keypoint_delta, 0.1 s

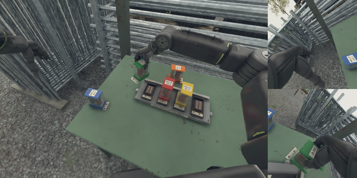R 40 379 481, -5 100 -3, -69 -1 73, 45, tips 14 11 105, 18 69 106, 3 68 105, -11 68 102, -23 67 92. L -330 258 327, 0 100 0, 12 0 -99, 81, tips 13 10 103, 18 -89 104, 3 -90 105, -11 -90 102, -24 -88 86. Base. Camera 556, 0 77 64, 100 0 0

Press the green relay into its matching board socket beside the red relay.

R537496455505500520504501471t498535490i500482497m500488498r500497499l501497500 L500500500500500499500499499 B500500500
